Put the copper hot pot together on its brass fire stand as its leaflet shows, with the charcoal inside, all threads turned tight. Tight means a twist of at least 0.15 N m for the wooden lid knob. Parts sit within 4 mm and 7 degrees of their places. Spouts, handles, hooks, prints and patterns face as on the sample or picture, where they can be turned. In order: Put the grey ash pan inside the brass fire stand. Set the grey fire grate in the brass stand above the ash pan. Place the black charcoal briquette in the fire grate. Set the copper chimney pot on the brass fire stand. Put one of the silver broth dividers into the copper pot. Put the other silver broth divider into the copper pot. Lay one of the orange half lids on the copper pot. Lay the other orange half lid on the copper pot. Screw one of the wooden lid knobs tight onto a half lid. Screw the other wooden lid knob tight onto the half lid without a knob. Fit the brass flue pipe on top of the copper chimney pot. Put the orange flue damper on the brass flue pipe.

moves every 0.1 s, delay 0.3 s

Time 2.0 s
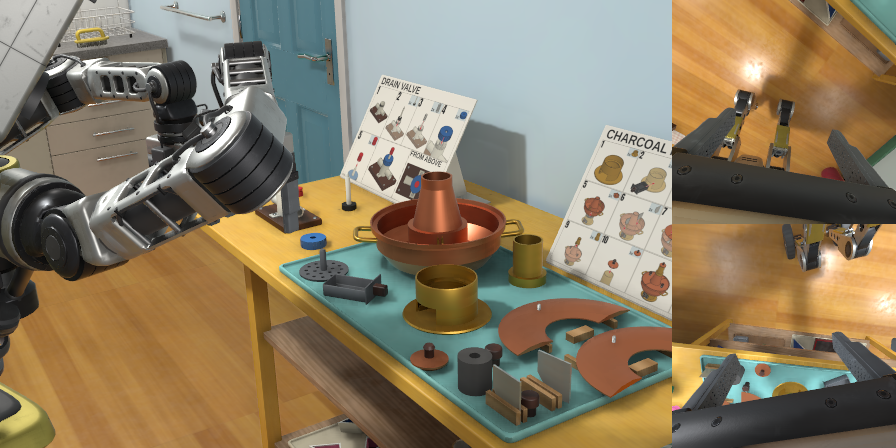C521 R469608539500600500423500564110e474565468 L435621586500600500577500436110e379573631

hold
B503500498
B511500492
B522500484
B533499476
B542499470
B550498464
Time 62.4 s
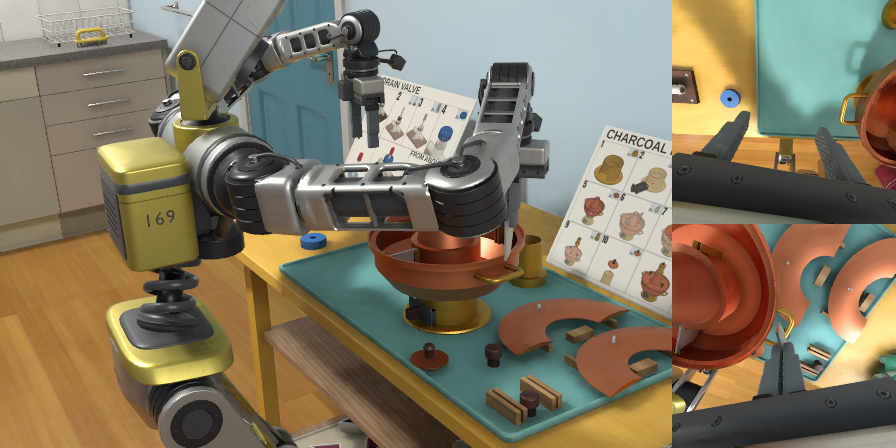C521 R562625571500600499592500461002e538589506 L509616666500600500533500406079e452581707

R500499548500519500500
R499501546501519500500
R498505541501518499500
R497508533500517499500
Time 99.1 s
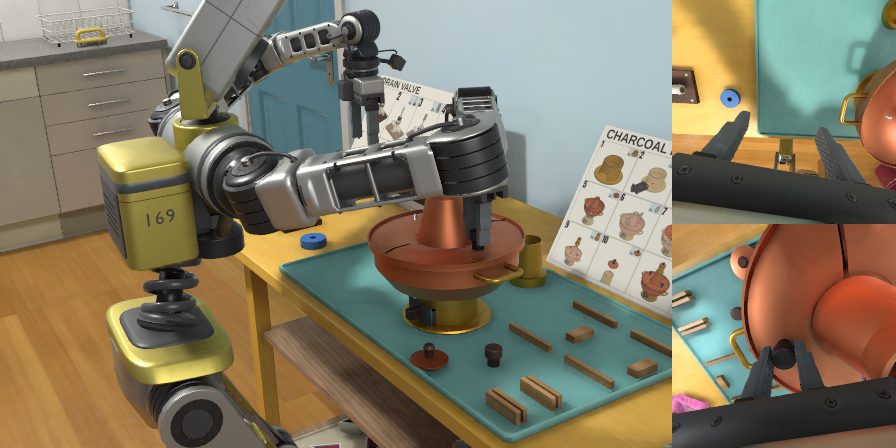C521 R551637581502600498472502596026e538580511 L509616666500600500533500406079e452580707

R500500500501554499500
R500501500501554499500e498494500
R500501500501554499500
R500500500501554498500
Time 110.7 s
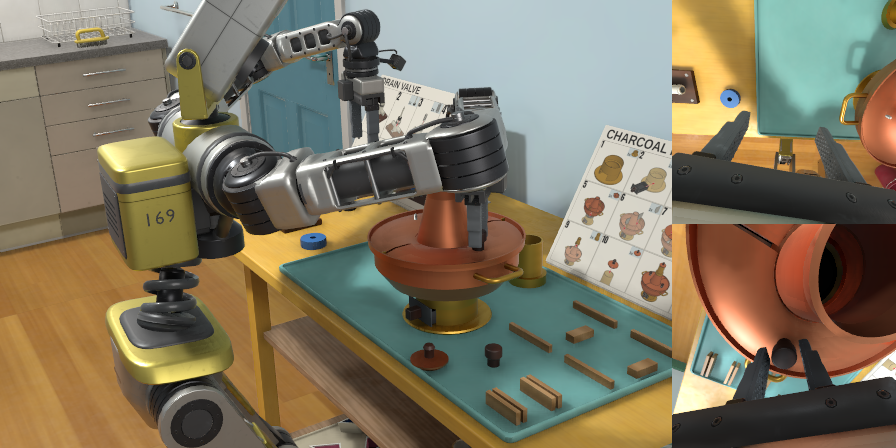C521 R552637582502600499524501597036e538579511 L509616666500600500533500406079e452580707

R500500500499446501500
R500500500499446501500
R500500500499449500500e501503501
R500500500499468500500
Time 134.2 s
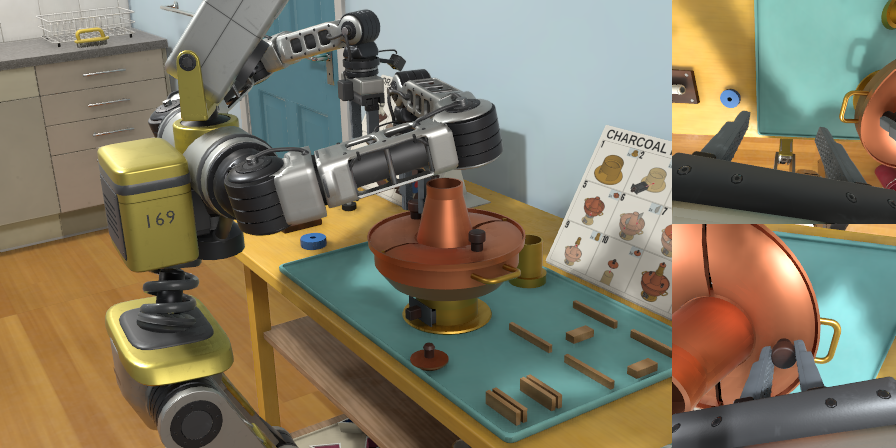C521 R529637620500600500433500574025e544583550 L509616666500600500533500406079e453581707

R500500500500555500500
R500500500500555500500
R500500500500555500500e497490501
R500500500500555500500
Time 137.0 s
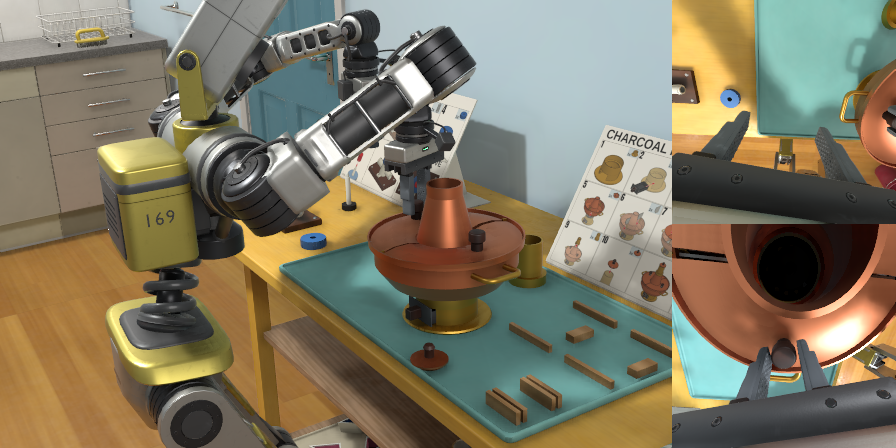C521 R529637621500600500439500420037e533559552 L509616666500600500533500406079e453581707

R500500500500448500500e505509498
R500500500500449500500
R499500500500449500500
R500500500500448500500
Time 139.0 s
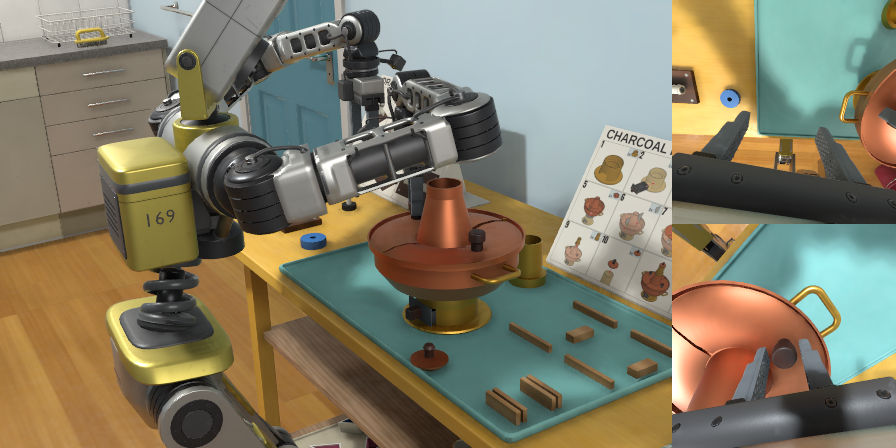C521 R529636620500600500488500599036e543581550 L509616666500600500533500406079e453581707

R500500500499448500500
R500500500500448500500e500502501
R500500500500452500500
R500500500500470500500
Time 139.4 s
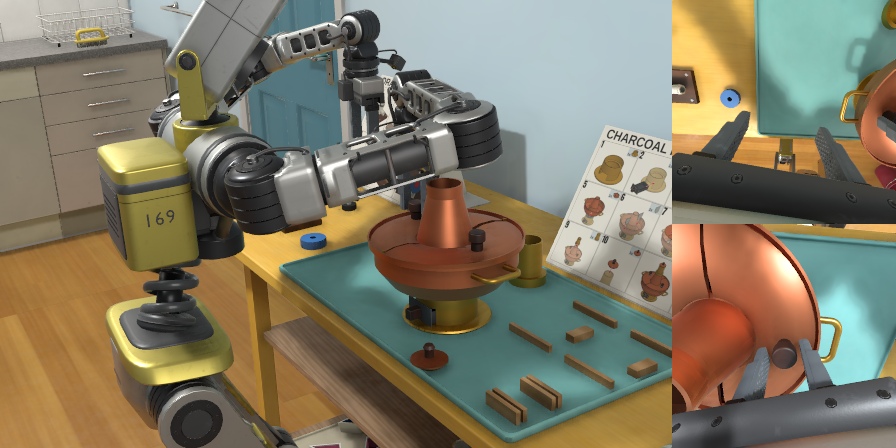C521 R530637620500600500421500561036e544584550 L509616666500600500533500406079e453581707

hold
hold
hold
R500500500500503500464
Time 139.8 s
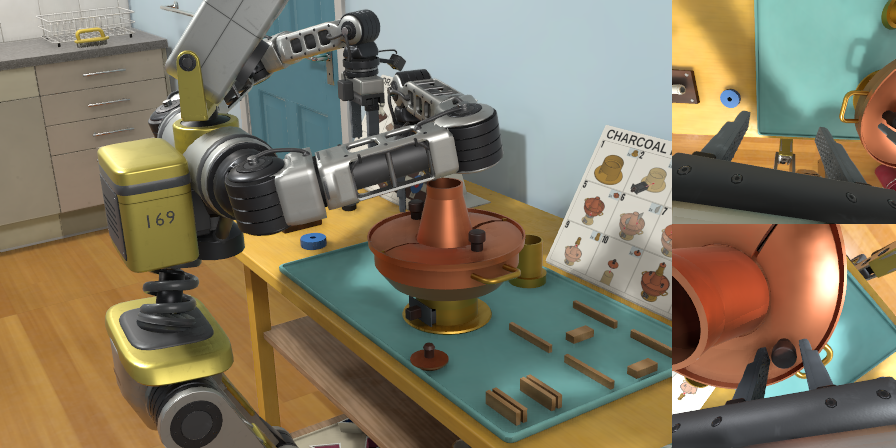C521 R530637620500600500400500510036e544585550 L509616666500600500533500406079e453581707

R500500500500509500500
R500500500500526500500
R500500500500542500500
R500500500500550500500
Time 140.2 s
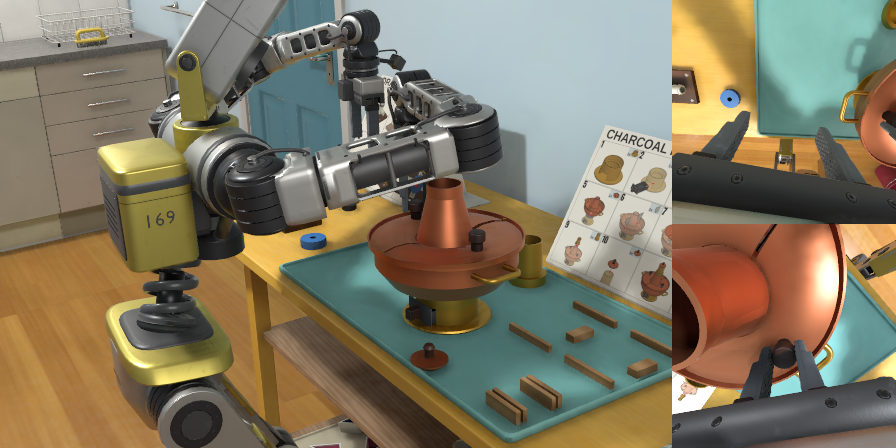C521 R530637620500600500401500513026e544585550 L509616666500600500533500406079e453581707

R500500500500552500500
R500500500500551500500e499493498
R500500500500551500500
R500500500500552500500
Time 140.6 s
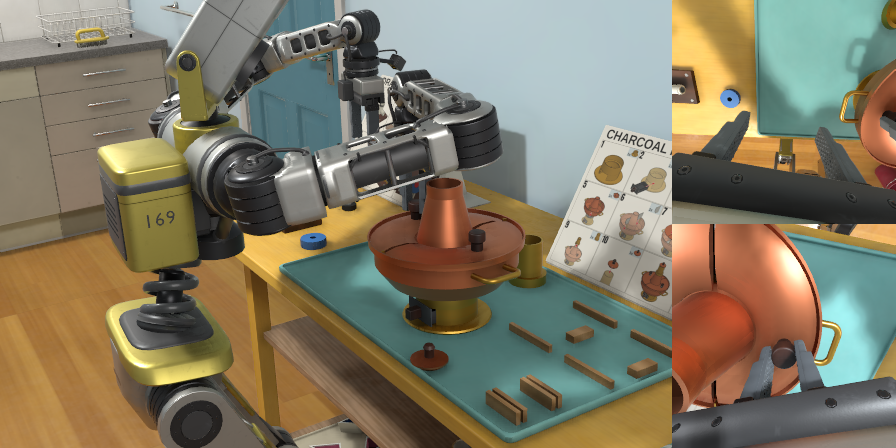C521 R530637620500600500428500569026e544584550 L509616666500600500533500406079e453581707

R500500500500552500500
R500500500500551500500e498491499
R500500500500551500500
R500500500500552500500
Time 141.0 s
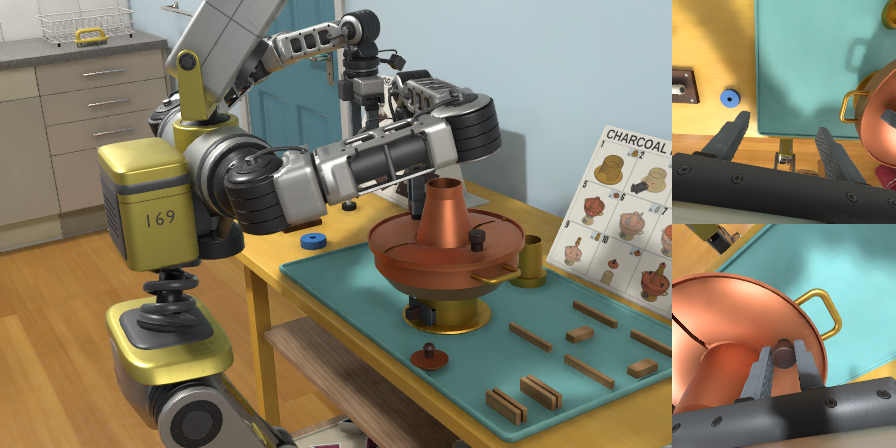C521 R530637621500600500497500600026e543581550 L509616666500600500533500406079e453581707

R500500500500552500500
R500500500499551500500
R500500500499551500500e496488501
R500500500500552500500
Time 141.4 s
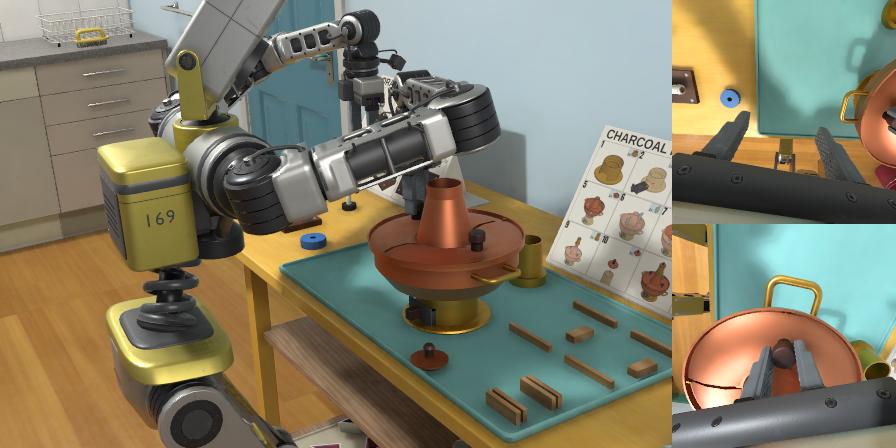C521 R530637621500600500568500573026e542578549 L509616666500600500533500406079e453581707

R500500500500552500500
R500500499499552500500
R500500500499551500500
R500500500500551500500
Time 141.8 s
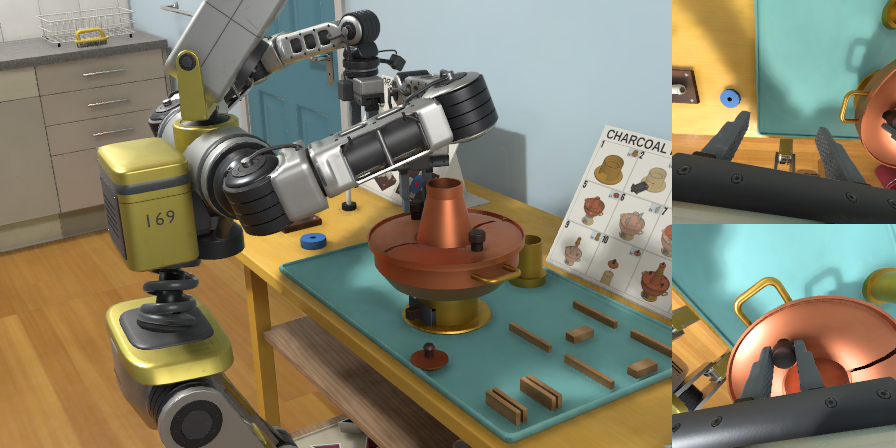C521 R530637621500600500600500504026e541574550 L509616666500600500533500406079e453581707

R500500500500552500500
R500500500500552500500e494487502
R500500500500551500500
R500500500499551500500
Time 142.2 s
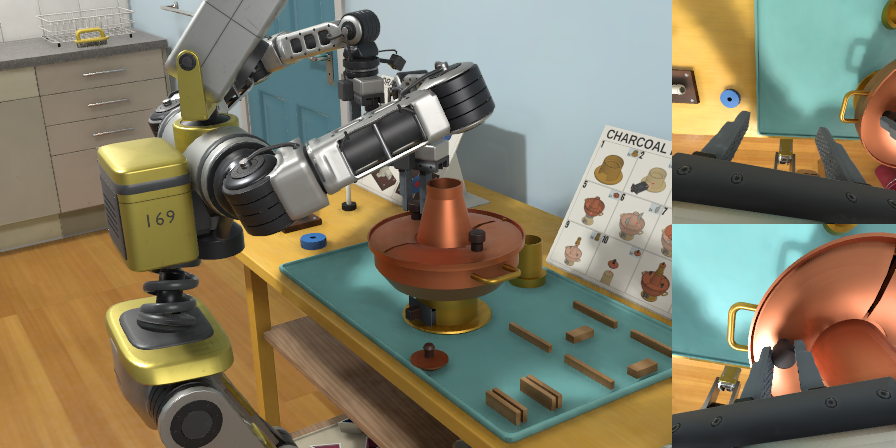C521 R530637621500600500574500433026e540571550 L509616666500600500533500406079e453581707

R500500500500552500500
R500500500500552500500
R500500500500551500500
R500500500500551500500
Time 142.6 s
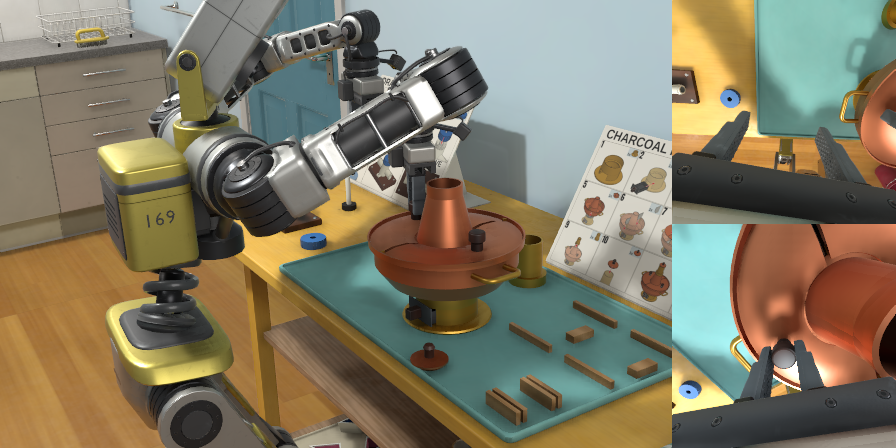C521 R530637621500600500506500400026e537566551 L509616666500600500533500406079e453581707

R500500500500548500500e491486505
R500500500500530500500
R500500500500511500500
hold
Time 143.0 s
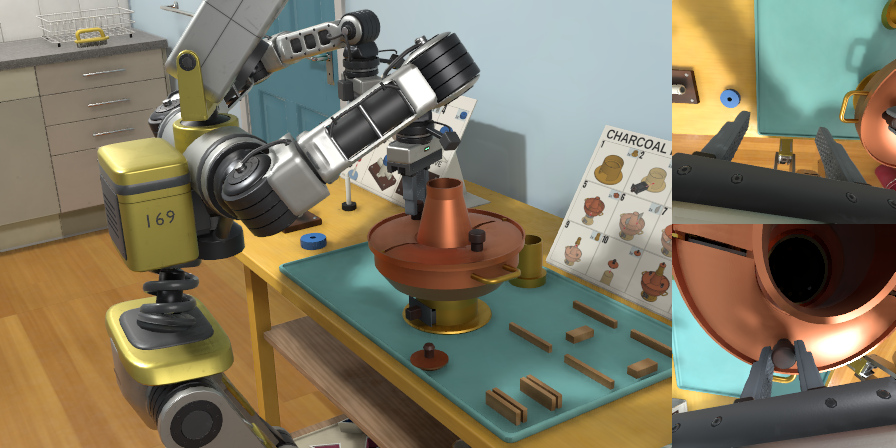C521 R530637621500600500434500424026e535561552 L509616666500600500533500406079e453581707

hold
R500500500500478500511
R500500500500456500500
R500500500500448500500
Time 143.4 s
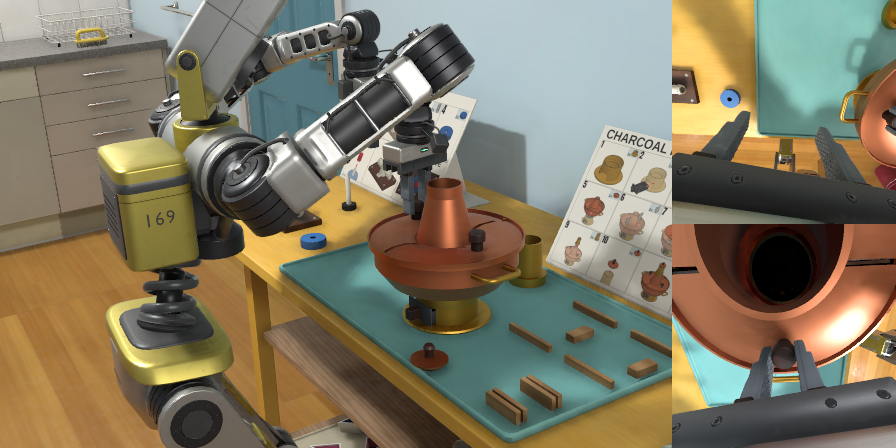C521 R530637621500600500422500438026e533558552 L509616666500600500533500406079e453581707

R500500500500448500500
R500500500500448500500
R500500500500448500500
R500500500500448500500
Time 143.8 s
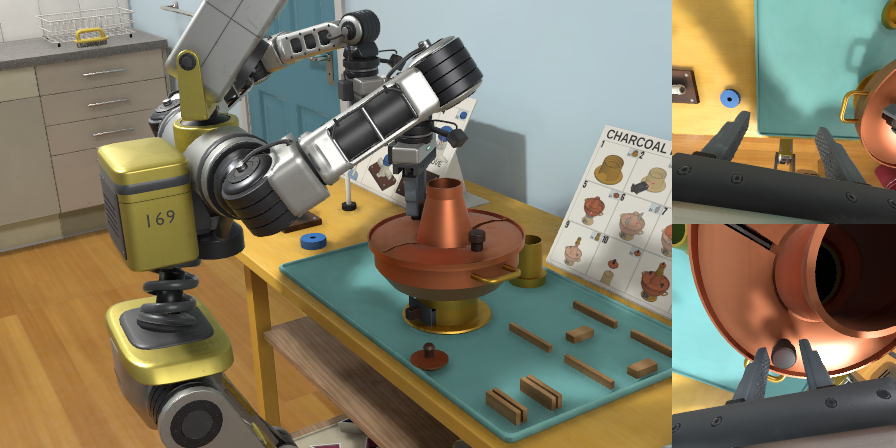C521 R530637621500600500473500404037e536562551 L509616666500600500533500406079e453581707

R500500500500448500500e504508499
R500500500500448500500
R500500500500448500500
R500500500500448500500
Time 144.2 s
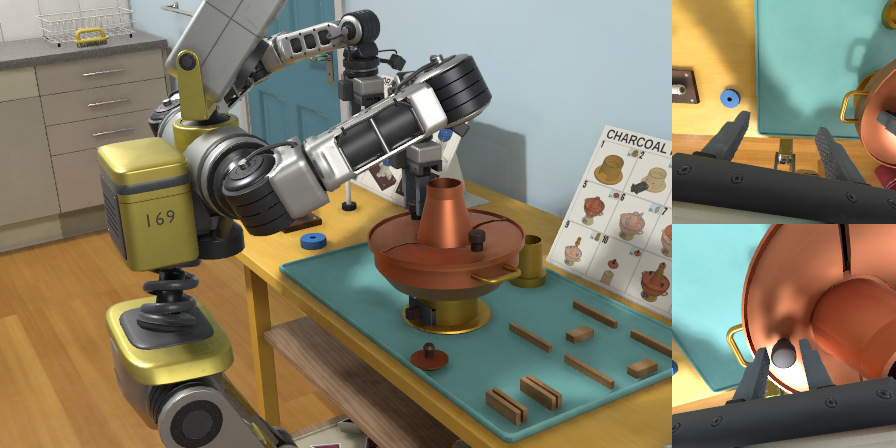C521 R530637620500600500549500413037e539568550 L509616666500600500533500406079e453581707

R500500500500448500500
R500500500500448500500
R500500500500448500500e502507500
R500500500500448500500
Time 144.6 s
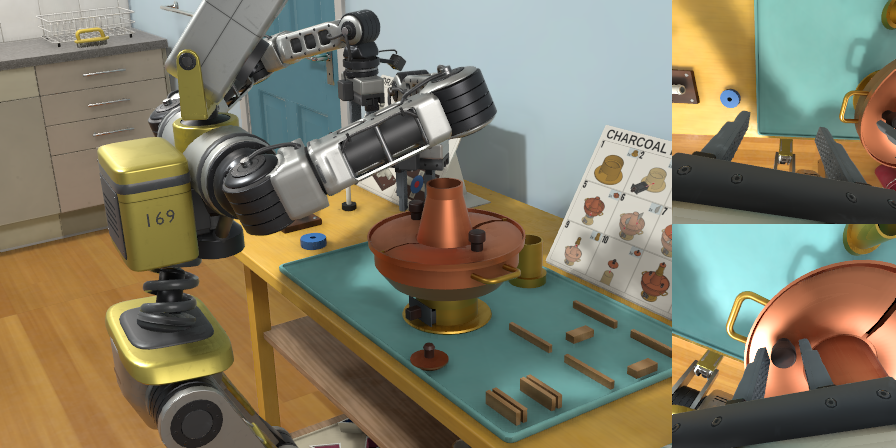C521 R530637621500600500596500473037e540572550 L509616666500600500533500406079e453581707

R500500500500448500500
R500500500500448500500
R499500500500448501500
R500500500500448500500e501504501
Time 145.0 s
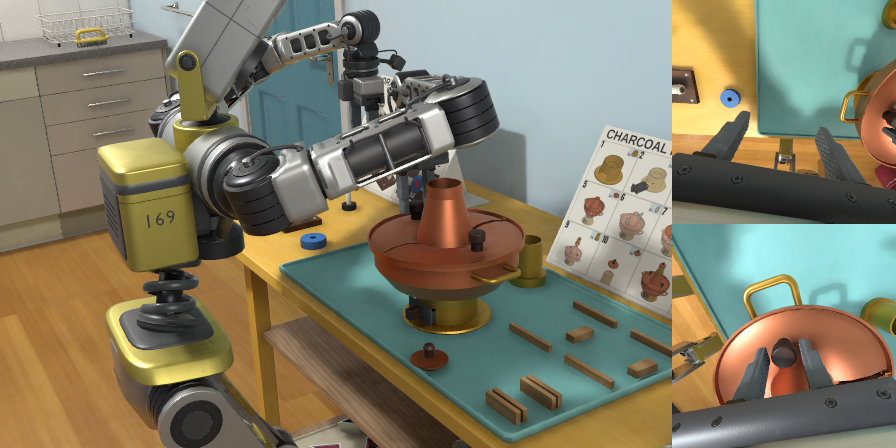C521 R530637621500600500587500549037e542576550 L509616666500600500533500406079e453581707

R500501500500448500500
R500500500500448500500
R500500500500448500500
R500500500500448500500
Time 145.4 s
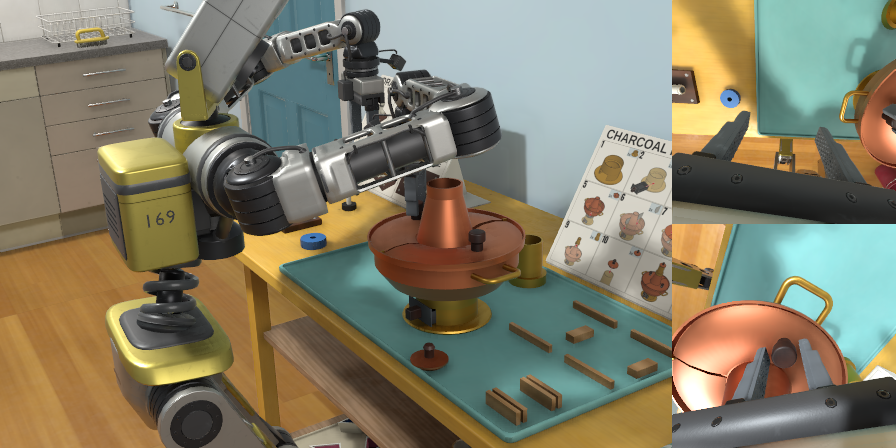C521 R530637621500600500526500596037e543579550 L509616666500600500533500406079e453581707

R499500500500448500500
R500500500500448500500
R500500500500448500500e500502502
R500500500500448500500
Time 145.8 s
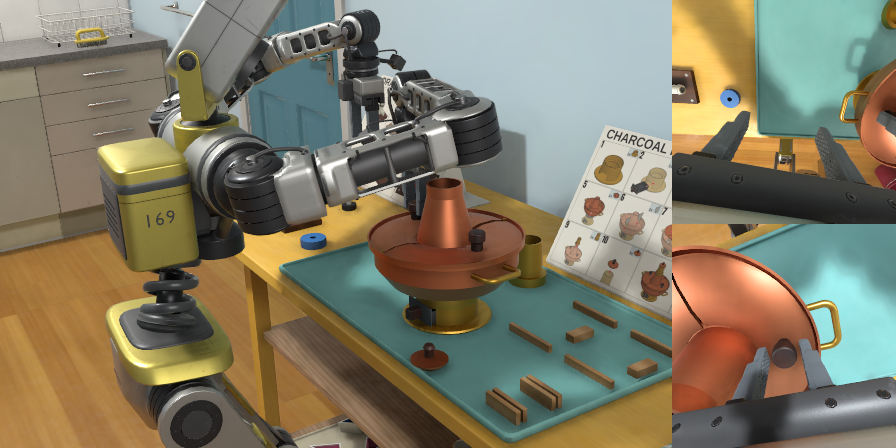C521 R530637621500600500450500587037e543583550 L509616666500600500533500406079e453581707

R500500500500452500500
R500500500499470500500
hold
R500500500500498500500
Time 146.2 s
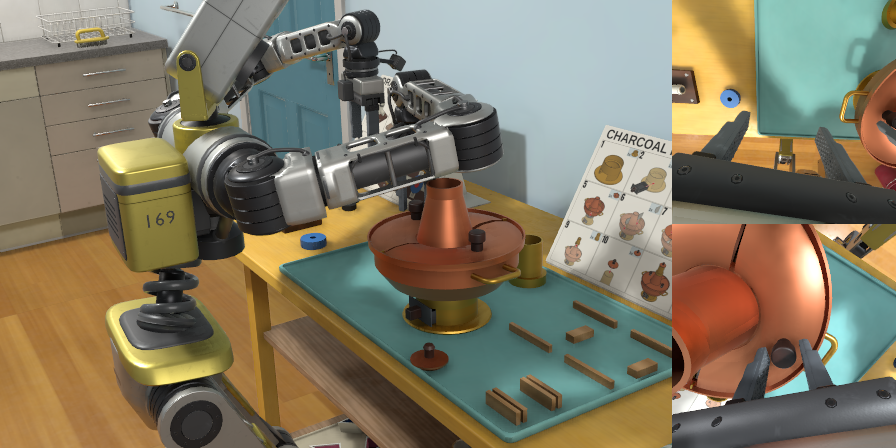C521 R530637621500600500404500527037e544585550 L509616666500600500533500406079e453581707

R500500500
hold
R500500500500501500464
R500500500500504500500
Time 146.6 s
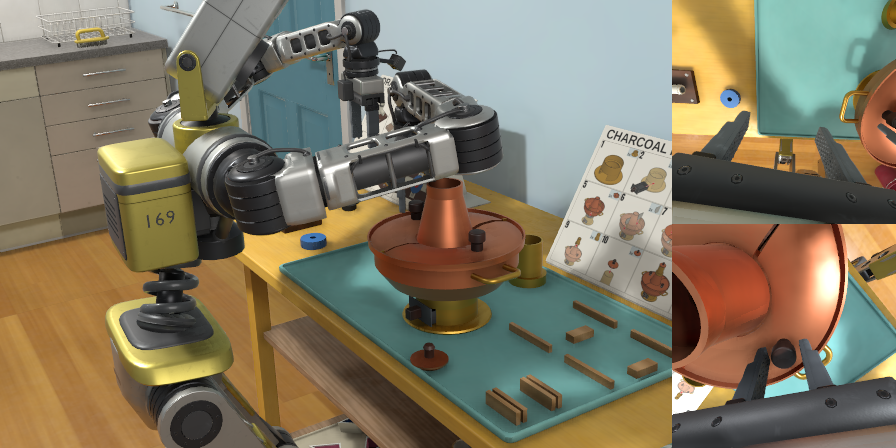C521 R530637620500600499400500509037e544586550 L509616666500600500533500406079e453581707

R500500500500509500500
R500500500500525500500
R500500500500542500500
R500500500500550500500
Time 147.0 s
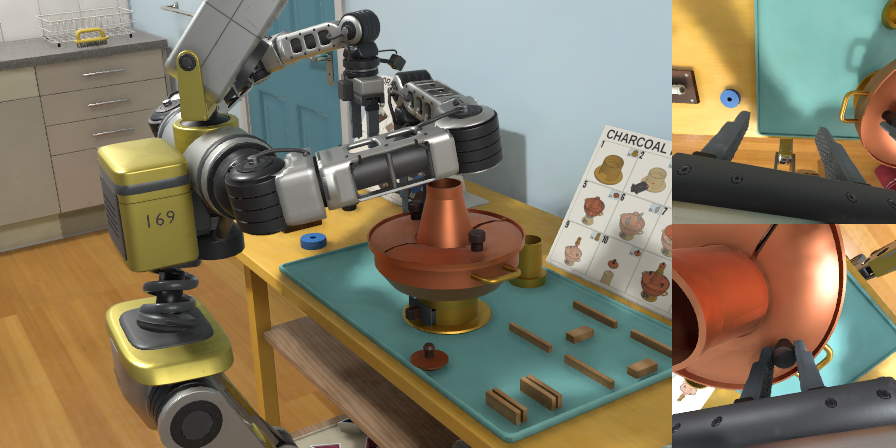C521 R530637620500600500401500513026e544586550 L509616666500600500533500406079e453581707

R500500500500552500500e499493499
R500500500500552499500
R500500500500551499500
R500500500500551500500
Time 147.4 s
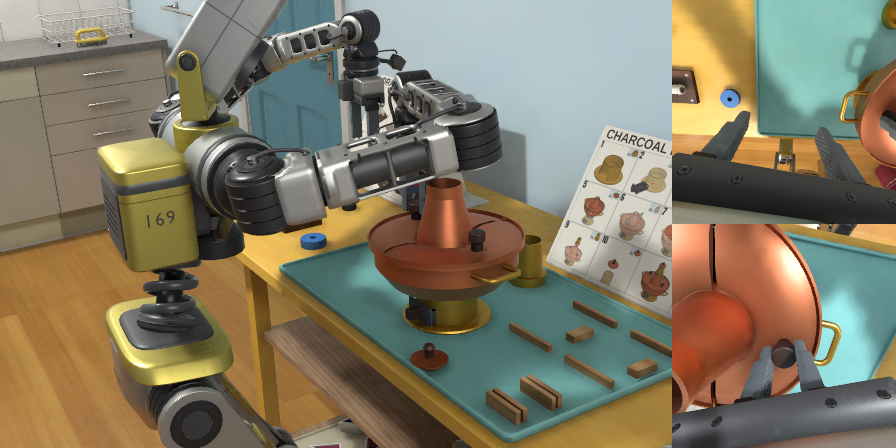C521 R530637621500600500427500569026e544585550 L509616666500600500533500406079e453581707

R500500500500552500500e498491500
R500500500500552500500
R500500500500551500500
R500500500500552500500
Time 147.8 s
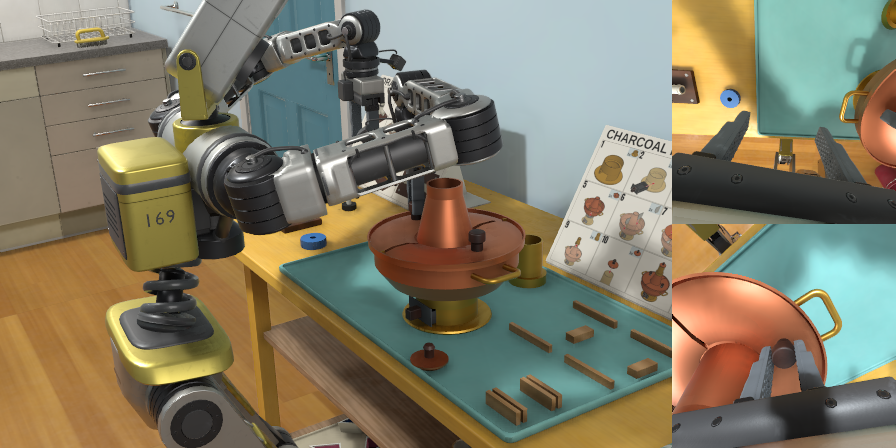C521 R530637621500600500496500600026e543582550 L509616666500600500533500406079e453581707

R500500500499552500500
R500500500499551500500e497490501
R500500500500551500500
R500500500500552500500
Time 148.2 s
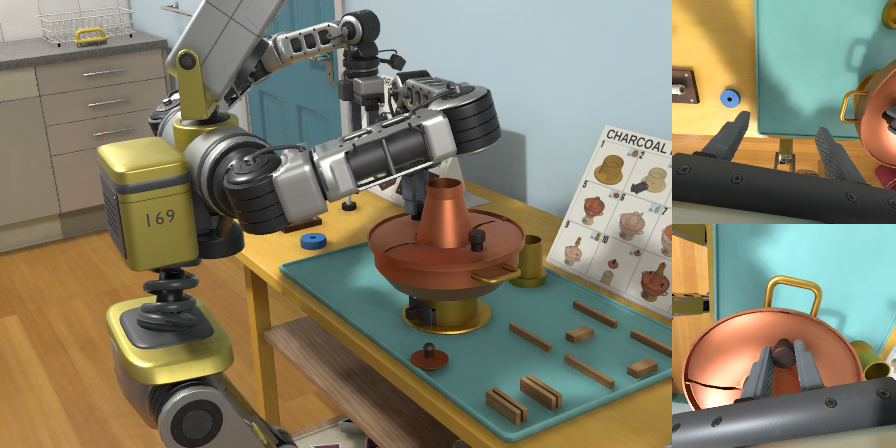C521 R530637621500600500568500573026e543579549 L509616666500600500533500406079e453581707

R500500500500552500500
R500500500499552500500e496490501
R500500500499552500500
R500500500500551500500
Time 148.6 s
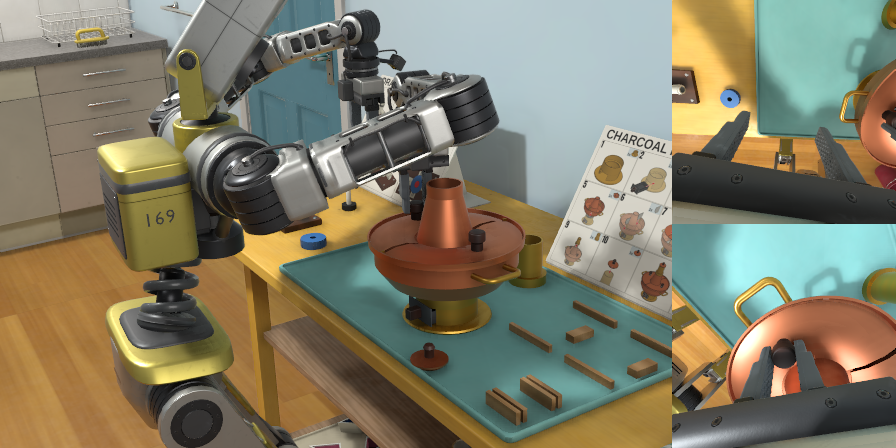C521 R530637621500600500600500504026e541575550 L509616666500600500533500406079e453581707

R500500499500551500500
R500500500500552500500e495488502
R499500500500552500500
R500500500500551500500
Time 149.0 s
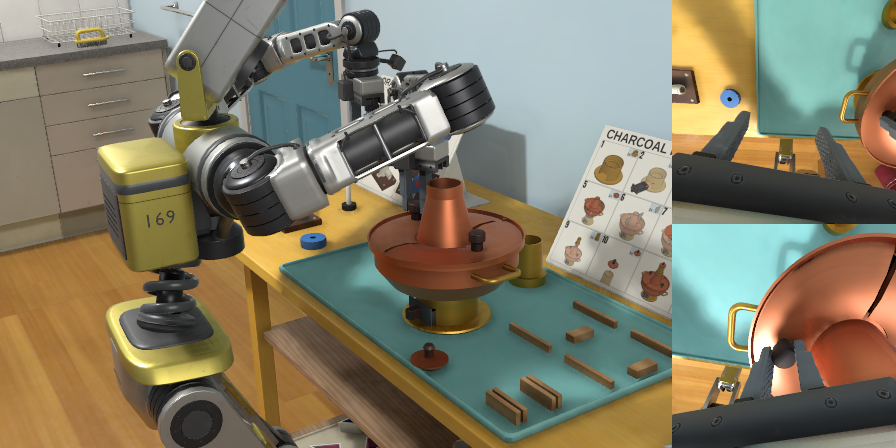C521 R530637621500600500574500433026e540571550 L509616666500600500533500406079e453581707

R500500500500551500500
R500500500500552500500
R500500500500552500500e492486503
R500500500500551500500
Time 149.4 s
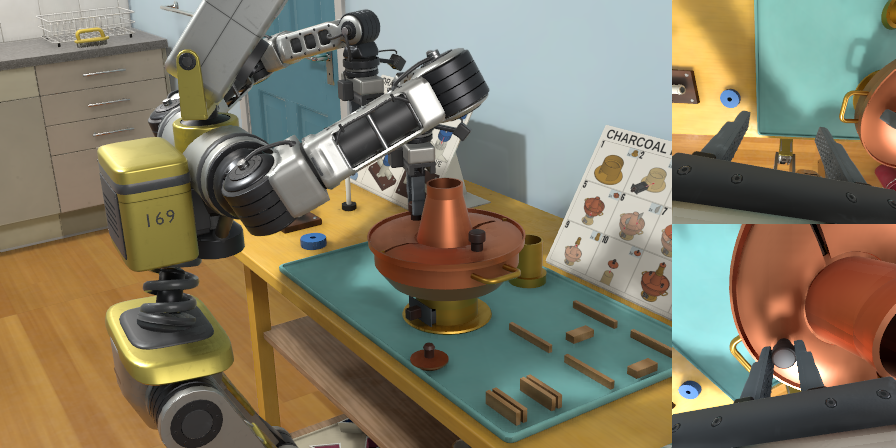C521 R530637621500600500506500400026e538566551 L509616666500600500533500406079e453581707

R500500500500548500500
R500500500500530500500
R500500500500511500500
hold
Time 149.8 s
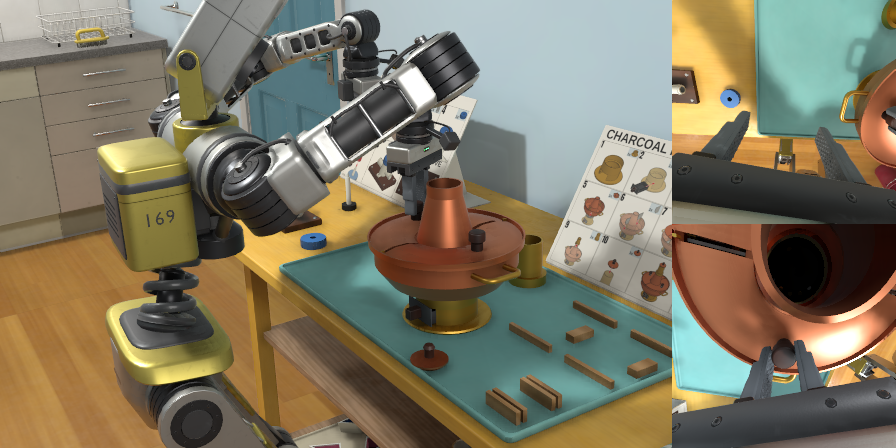C521 R530637621500600500434500425026e535561552 L509616666500600500533500406079e453581707

hold
R500500500500478500511
R500500500500457500500
R500500500500450500500
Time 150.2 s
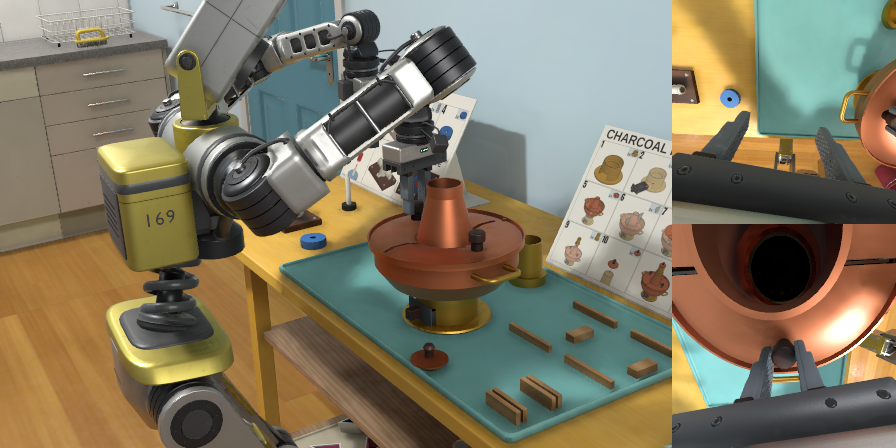C521 R530637621500600500422500438026e533559552 L509616666500600500533500406079e453581707

R500500500500450500500
R500500500500449500500
R500500500500449500500
R500500500500450500500
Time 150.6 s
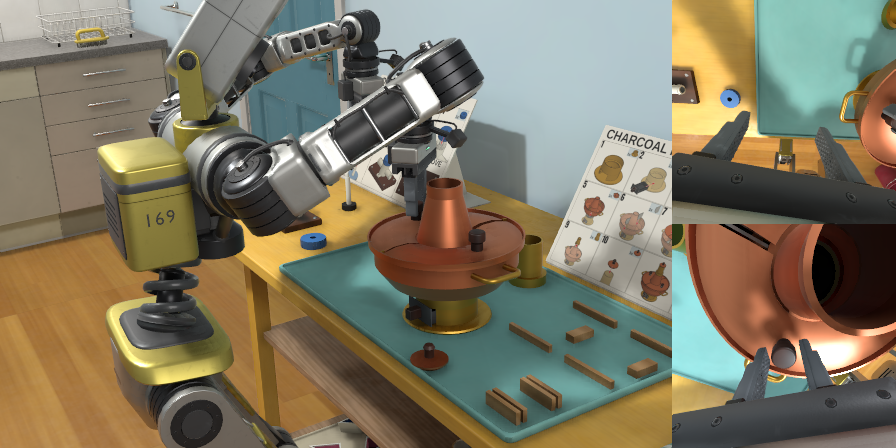C521 R530637621500600500471500404037e536563551 L509616666500600500533500406079e453581707

R500500500500450500500e503507499
R500500500500449500500
R500500500500449500500
R500500500500450500500
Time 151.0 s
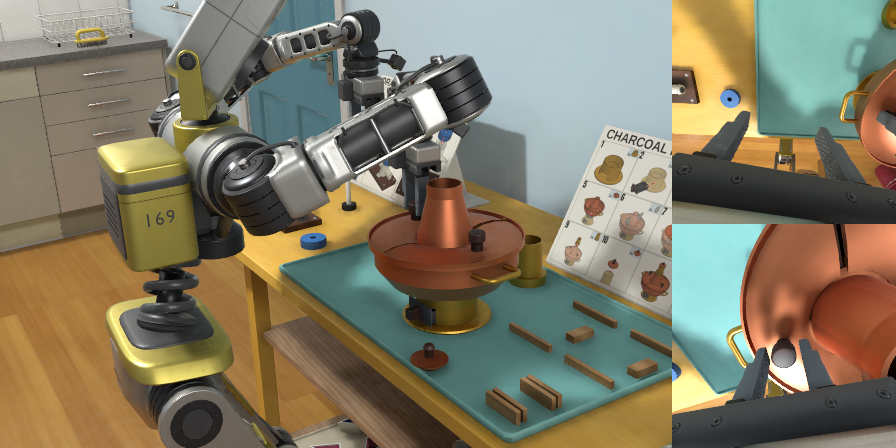C521 R530637621500600500545500411037e539568550 L509616666500600500533500406079e453581707

R500501500500450500500
R499500500500449500500
R499500500500449500500
R500500500500450501500e502506500
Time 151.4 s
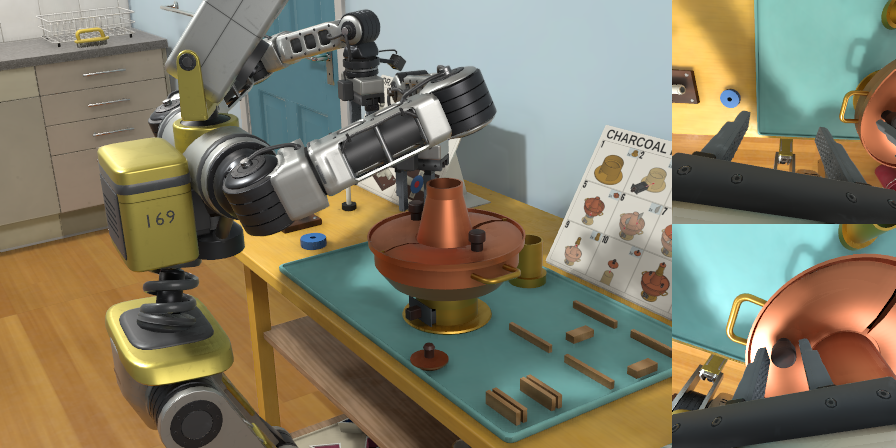C521 R530637621500600500594500467037e540572550 L509616666500600500533500406079e453581707

R500500500500450501500
R500500500500449500500
R500500500500453500500
R500500500500471500500
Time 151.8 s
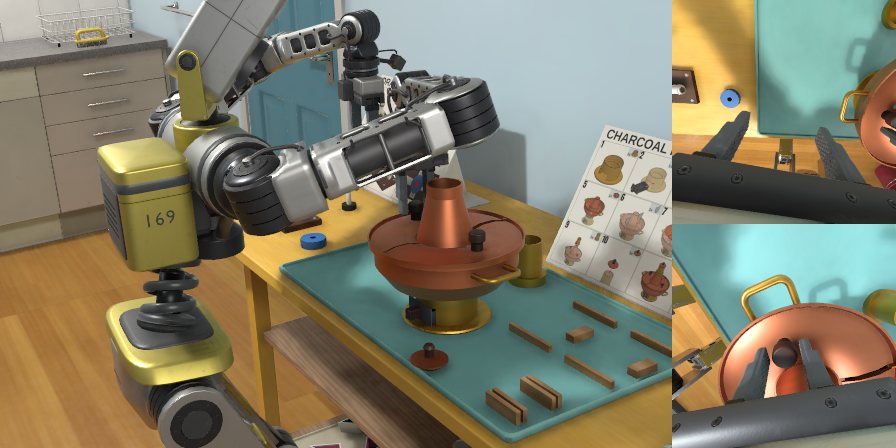C521 R529637621500600500591500541037e542576550 L509616666500600500533500406079e453581707

R500500500500490500500
hold
R500500500500500500500
hold
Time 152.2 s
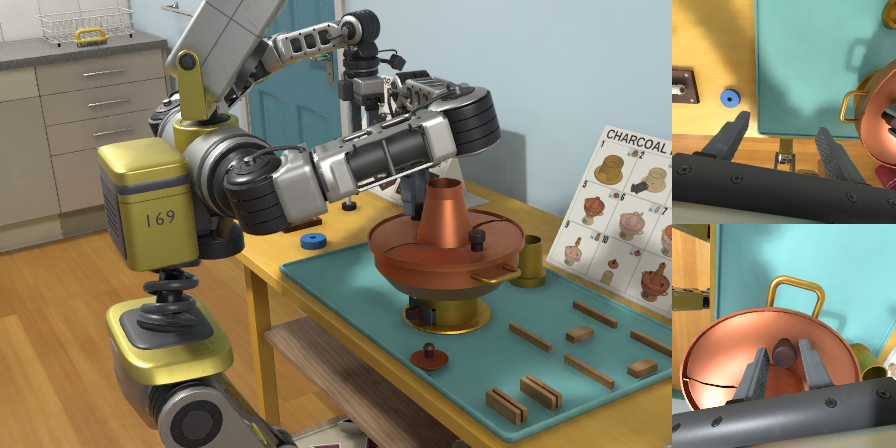C521 R529637621500600500556500583037e543579550 L509616666500600500533500406079e453581707

R500500500500501500485
R500500500500503500500
R500500500500509500500
R500500500500527500500
R500500500500543500494e497490501
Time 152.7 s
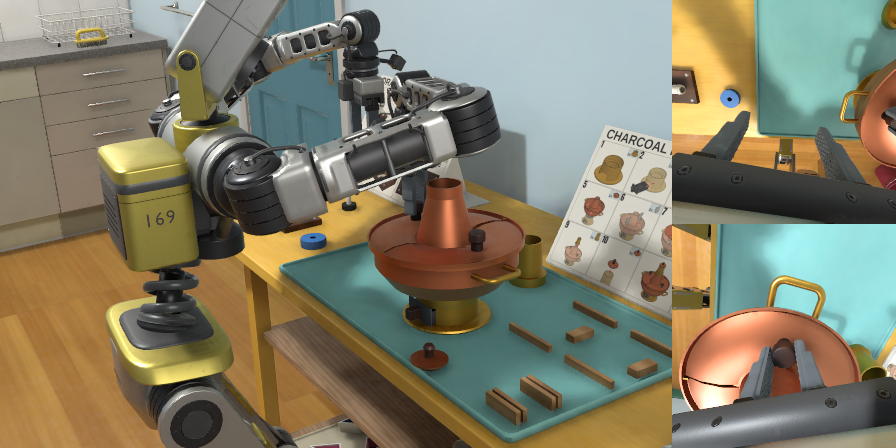C521 R529637621500600500557500582026e543579550 L509616666500600500533500406079e453581707

R500500500500538500500
R500500500500525500500
R500500500500519500500
R500500500500496500500
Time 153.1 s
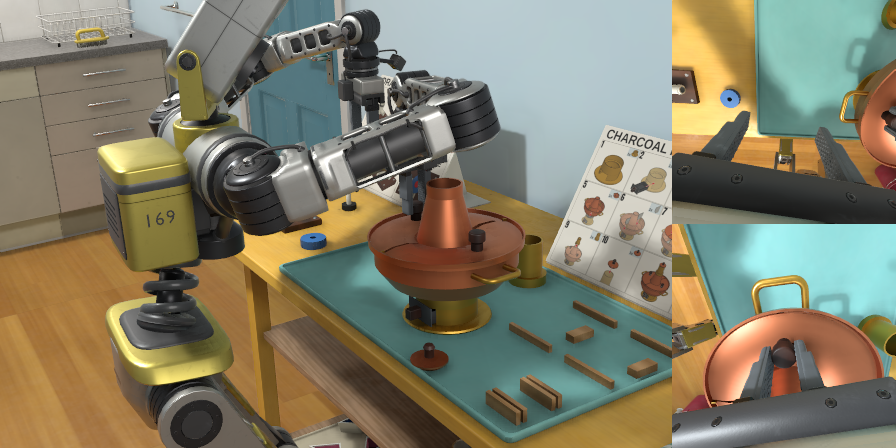C521 R529637621500600500586500550026e542577550 L509616666500600500533500406079e453581707

hold
hold
hold
hold
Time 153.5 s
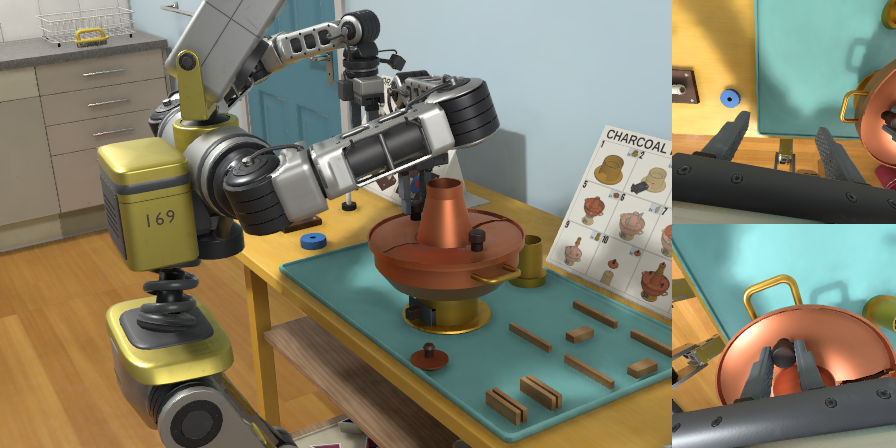C521 R529637621500600500591500541026e542576550 L509616666500600500533500406079e453581707

R500500500500510500500
R500500500500518500500
R500500500500513500500
hold
hold
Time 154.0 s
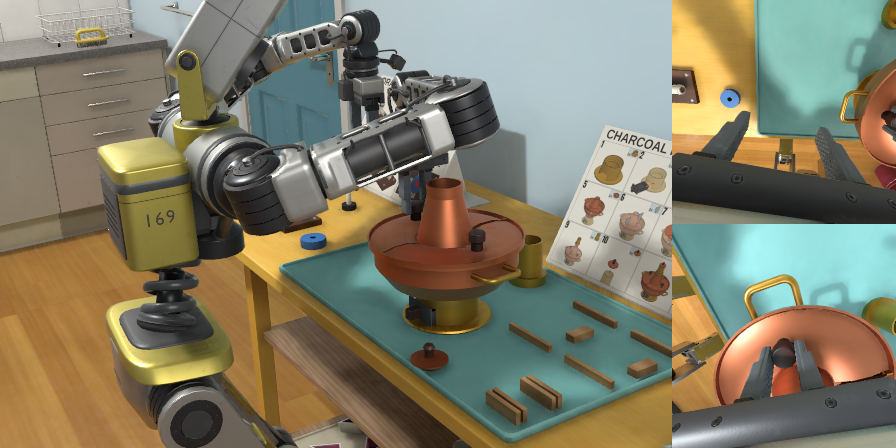C521 R529637621500600500593500536026e542576550 L509616666500600500533500406079e453581707

R500500500500514500500
R500500500500529500500
R500500500500534500500
R500500500500534500500e497491501
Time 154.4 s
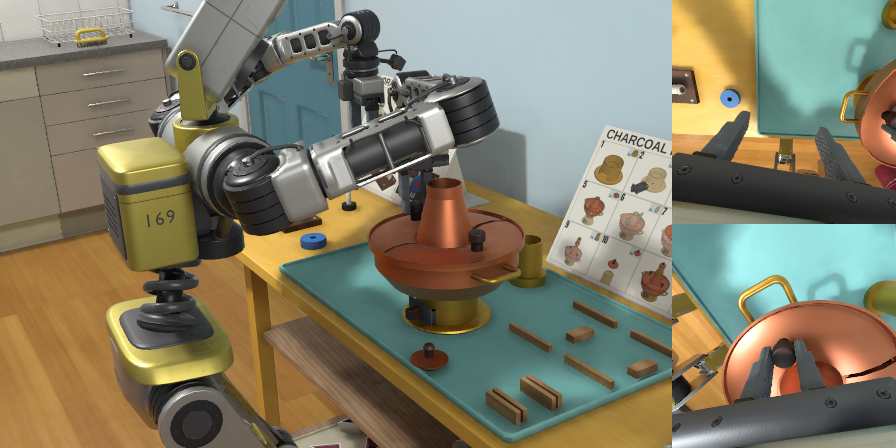C521 R529637621500600500597500525026e542576550 L509616666500600500533500406079e453581707

R500500500500535500500
R500500500500535500500
R500500500499534500500
R500500500499534500500
